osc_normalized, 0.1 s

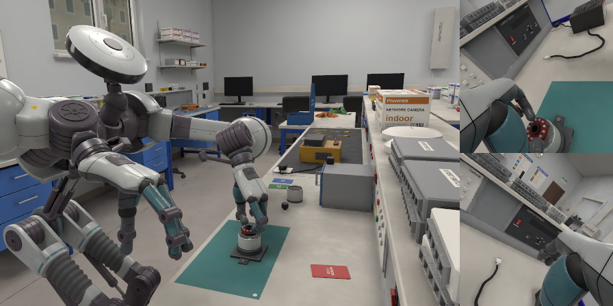R 585 -483 193, 28 -16 -95, 91 -28 31, 119, tips 21 -14 152, 30 130 154, 6 130 154. L 652 -128 66, 2 -3 -100, -72 70 -3, 19, tips 24 -30 133, 26 -85 135, 9 -55 81. Base. Camera 877 -919 458, -32 92 -22, 94 33 -2

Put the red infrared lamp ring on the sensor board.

[0.000, 0.000, 0.000, 0.000, 0.000, 0.000, -1.00, 0.000, 0.000, 0.000, 0.000, 0.000, 0.000, 0.000, 0.000, 0.000, 0.000, 0.000, 0.000, 0.000, 0.000, 0.000, 0.65, 0.000, 0.000, 0.000, 0.000, 0.000, 0.000, 0.000, 0.000, 0.000, 0.000, 0.000, 0.000]
